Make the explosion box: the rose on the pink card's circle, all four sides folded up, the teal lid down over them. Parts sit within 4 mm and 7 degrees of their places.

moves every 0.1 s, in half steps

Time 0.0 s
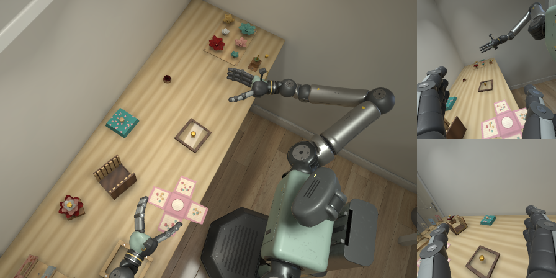C565 R562799446400507501503521598126t500425645i523574647m500574647r477574647e692756412 L496793314547507588581536454126t500576645i523426647m500426647r477426647e522813205

R502498498 L502498498
R502496498 L502496498
R502490500e498492502 L502490500e500490500
R502480500e498482502 L502480500e500480500
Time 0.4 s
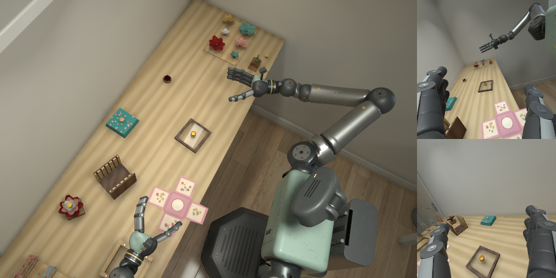C565 R562798447400507501503521598126t500425645i523574647m500574647r477574647e692755412 L496792314547507588581536454126t500576645i523426647m500426647r477426647e522812205

R502470498e498470502 L503470497e500470500
R503462497e498464502 L503462497e500464502
R503454497e500458500 L502454498e498458502
R502446500e500456498 L502446500e497454503
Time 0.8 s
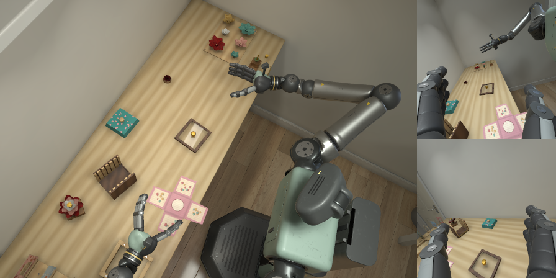C565 R562789446400507501503521598126t500425645i523574647m500574647r477574647e692747412 L496783314547507588581536454126t500576645i523426647m500426647r477426647e522804205

R502448500e500458498 L502450500e497456503
R502454500e500458500 L502456498e498458502
R502460498e498460502 L502460498e500460500
R502460498e499462504 L504460499e500460500
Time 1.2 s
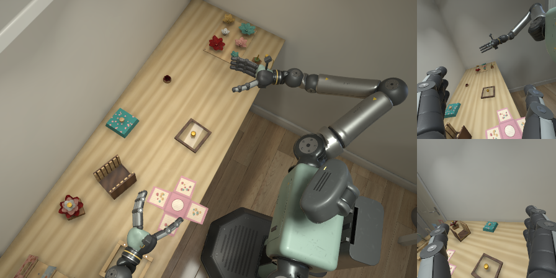C565 R562779446400508501503521598126t500425645i523574647m500574647r477574647e693738411 L496773314547507588581536453126t500576645i523426647m500426647r477426647e522795205

R502456498e498460502 L504456499e500458502
R502456498e498458502 L502458498e500458502
R503456497e498458502 L502456498e498456500
R502456500e498458502 L502456498e498458500
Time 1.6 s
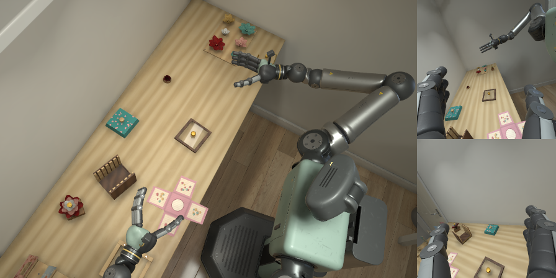C565 R562770446400507501503521598126t500425645i523574647m500574647r477574647e693729411 L496764314547507588581536453126t500576645i523426647m500426647r477426647e522786205

R502456500e498460502 L503456497e498458500
R502460498e498462502 L504462499e500460500
R503458497e498460502 L502460500e498460502
R503456497e498458502 L502456498e498458502
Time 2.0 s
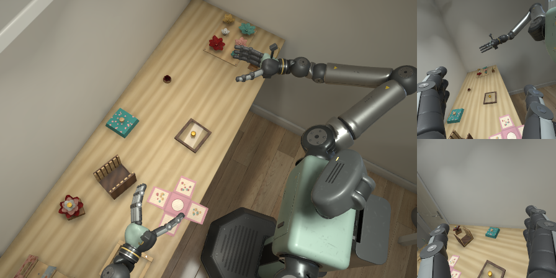C565 R562761446400507501503521598126t500425645i523574647m500574647r477574647e693720411 L496755314547507588581536454126t500576645i523426647m500426647r477426647e522777205

R502456500e498458502 L502454498e500456500
R502458500e498460502 L504458499e500458500
R502460498e498462502 L504460499e500460500
R502460498e498462502 L502460498e498460502
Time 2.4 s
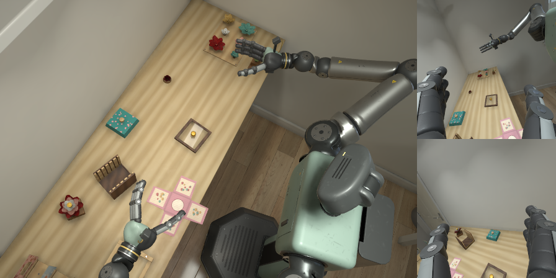C565 R562752446400507501503521598126t500425645i523574647m500574647r477574647e693711411 L496746314547507588581536453126t500576645i523426647m500426647r477426647e522768205

R502460498e498460502 L502460498e498460502
R504460499e498460502 L502460498e500460502
R503456497e498460502 L503458497e500458500
R502456498e498458502 L503456497e500458500
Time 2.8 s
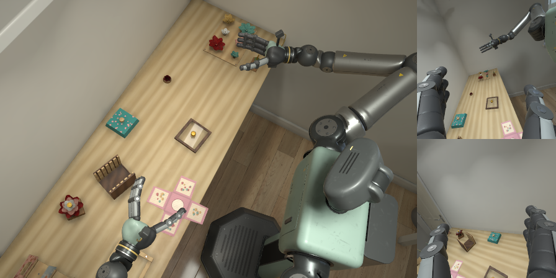C565 R562743446400507501503521598126t500425645i523574647m500574647r477574647e693702411 L496738314547507588581536453126t500576645i523426647m500426647r477426647e522760205

R502456498e498460502 L504458499e498458500
R502462500e499462504 L502462500e500460500
R502472500e498466509 L502472498e502464500
R502482498e497476507 L502480498e500474500
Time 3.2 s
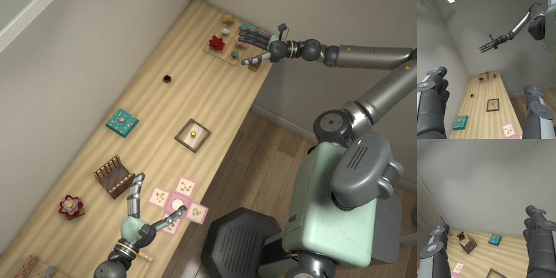C565 R562736447400507501503521598126t500425645i523574647m500574647r477574647e692694412 L496731314547507588581536454126t500576645i523426647m500426647r477426647e522751205

R503490497e500490502
hold
hold
hold
B500499502
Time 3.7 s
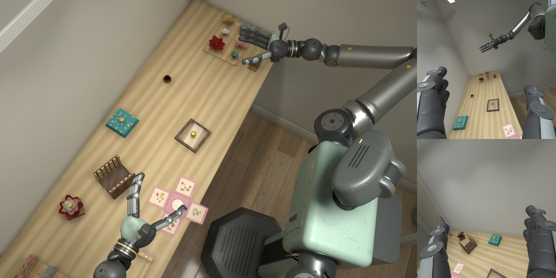C565 R562736446400507501503521598126t500425645i523574647m500574647r477574647e692693412 L496730314547507588581536453126t500576645i523426647m500426647r477426647e522750205

B500495509
B499488521
B499480534
B500473546
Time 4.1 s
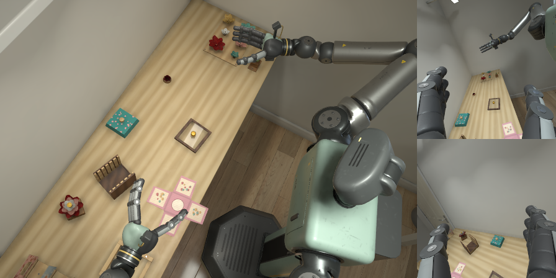C565 R555736446400508495497521598126t500425645i523574647m500574647r477574647e688693420 L496730309542507590583536458126t500576645i523426647m500426647r477426647e530750203

B500468556
B500463563
B500460570
B501457575
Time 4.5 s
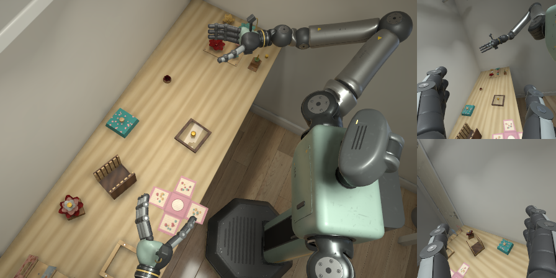C565 R534736446403507477479521595126t500425645i523574647m500574647r477574647e669693445 L502730301525507597590536475126t500576645i523426647m500426647r477426647e554750202

B501456577
B500456577
B500458575
B500461569
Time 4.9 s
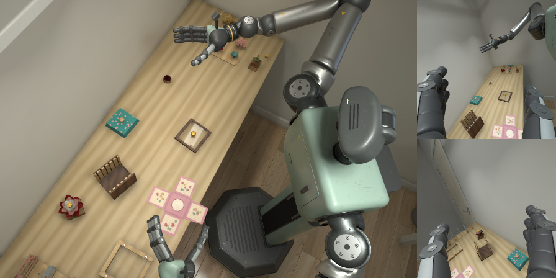C565 R509736440411507455458521588126t500425645i523574647m500574647r477574647e641693469 L511730292502507600593536496126t500576645i523426647m500426647r477426647e584749207

B500463564
B500468556
B500474546
B500480535
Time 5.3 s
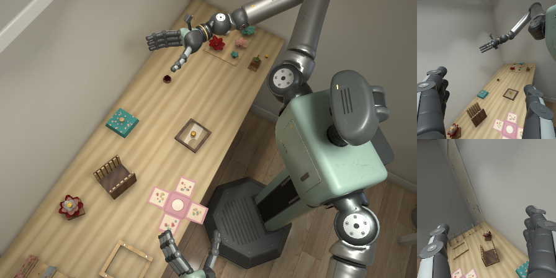C565 R491736432420507441443521579126t500425645i523574647m500574647r477574647e616693483 L518730286485507599592536512126t500576645i523426647m500426647r477426647e605750215

B500488522
B500495510
hold
hold
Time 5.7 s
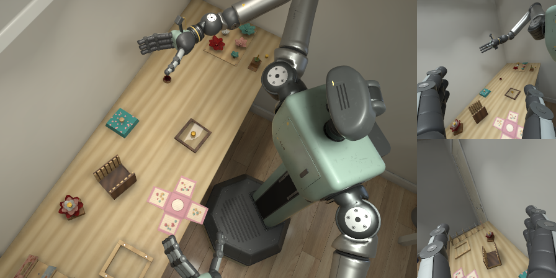C565 R487736429422507437440521577126t500425645i523574647m500574647r477574647e610693485 L520730284481507598592536516126t500576645i523426647m500426647r477426647e610749217

hold
hold
hold
R504520516503504493500t500503500i500497500m500497500r500497500 L497520505489504523500t500497500i500503500m500503500r500503500
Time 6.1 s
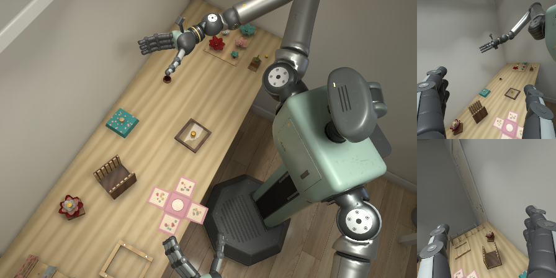C565 R487736429422507438440521577126t500425645i523574647m500574647r477574647e610693485 L520730284481507598592536515126t500576645i523426647m500426647r477426647e610750217

R508542527504506489500t500506500i500494500m500494500r500494500 L493540506478508548500t500493500i500507500m500507500r500507500
R511552532505508485500t500509500i500491500m500491500r500491500 L491552506473512562500t500490500i500510500m500510500r500510500
R510558535506510482500t500510500i500490500m500490500r500490500 L490558509470516568500t500489500i500510500m500510500r500510500
R509562539506512482500t500510500i500489500m500489500r500489500 L488562511467520573500t500490500i500510500m500510500r500510500
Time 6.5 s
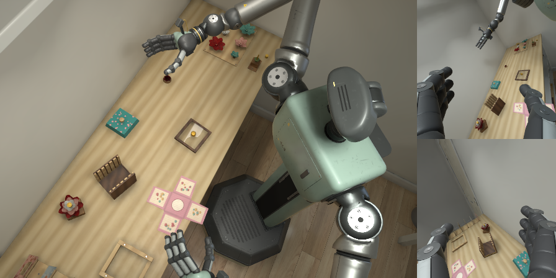C565 R488747435420518443447525581113t500433645i523564647m500564647r477564647e610690484 L518741285484517597569572499112t500566645i523436647m500436647r477436647e607744216

R509568541506512480500t500508500i500489500m500489500r500489500 L488566511466522577500t500492500i500511500m500511500r500511500
R512570542508512480500t500506499i500489499m500489499r500489499 L486570511465528582500t500494500i500511500m500511500r500511500
R512574544508514480500t500506499i500489499m500489499r500489499 L486574511466532584500t500494500i500511500m500511500r500511500
R511576547507516478500t500506500i500489500m500489500r500489500 L485574514466538586500t500494500i500511500m500511500r500511500
